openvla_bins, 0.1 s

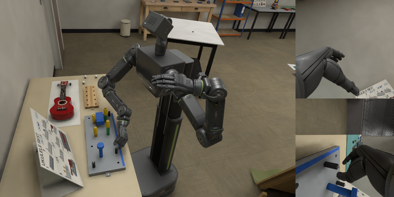R -179 274 1209, -60 80 3, 62 49 -61, 15, tips 13 21 104, 13 58 106, 5 37 59, -8 34 52, -18 33 48. L 51 -50 786, -85 22 47, 52 46 72, 81, tips 13 10 103, 18 -89 104, 3 -90 105, -11 -90 102, -24 -88 86. Base. Camera 1844, 9 -81 -58

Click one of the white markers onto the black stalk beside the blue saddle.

128 128 128 128 128 128 46 128 128 128 128 128 128 128 128 129 128 128 128 128 128 128 128 128 128 128 128 128 255 128 128 128 128 128 128 128 128 128 128 128 128 128 128 128 128 128 128
